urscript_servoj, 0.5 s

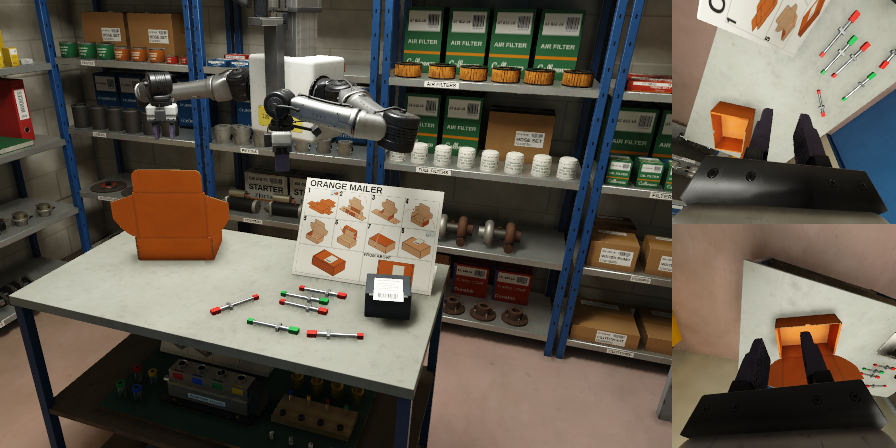R joints 70 63 -60 134 92 -105 24, 371 -273 339, 0 0 -100, -71 71 0, 40. L joints 79 65 -71 134 93 -100 23, 370 276 339, 0 0 -100, 71 71 0, 28. Torso joints 482. Base. Camera 1401 1259 759, -73 -56 -39, -61 79 2
servoj([1.2188, 1.1008, -1.0476, 2.3383, 1.5994, -1.8267, 0.4125]) # right
rq_move(147) # right
servoj([1.3767, 1.1352, -1.2355, 2.3383, 1.6248, -1.7441, 0.4070]) # left
rq_move(178) # left
set_torso([0.482])
set_base([0.000, 0.000, 0.0000])

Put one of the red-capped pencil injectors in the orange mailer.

servoj([1.2203, 1.1005, -1.0475, 2.3338, 1.5994, -1.8289, 0.4085]) # right
servoj([1.3774, 1.1322, -1.2354, 2.3364, 1.6228, -1.7434, 0.4078]) # left
set_base([-0.029, 0.083, -0.1538])
